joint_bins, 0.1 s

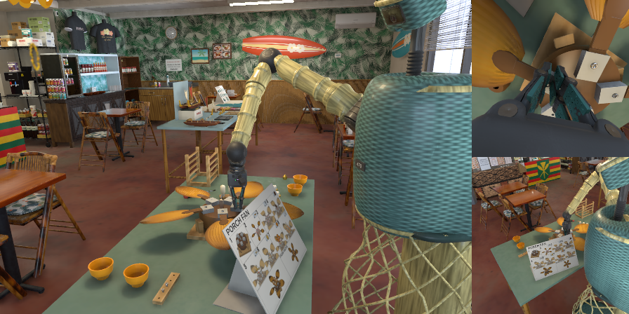R joints 133 49 12 126 -88 -41 -24, 551 -359 893, 0 1 -100, 99 -16 -1, 9. Torso joints 723. Base. Camera 752 984 1491, -14 -95 -27, -99 15 -2

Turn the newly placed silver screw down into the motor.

129 127 127 127 129 129 168 0 127 128 128 128
